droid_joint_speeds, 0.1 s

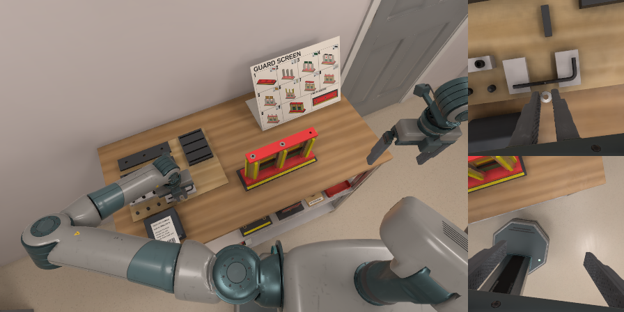R joints 108 47 -75 136 -60 100 -87, 379 -203 379, 0 0 -100, 0 -100 0, 128. L joints 91 84 -118 126 -107 68 70, 388 468 49, 1 0 -100, 41 -91 0, 19. Torso joints 791. Base. Camera 24 229 1084, 46 3 -89, 1 -100 -3

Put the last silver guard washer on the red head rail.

[0.00, 0.00, 0.00, 0.01, 0.00, 0.00, 0.00, 0.00, 0.06, 0.05, 0.06, 0.05, 0.07, 0.10, -0.04, 0.89, 0.001, 0.000, 0.000, 0.00]
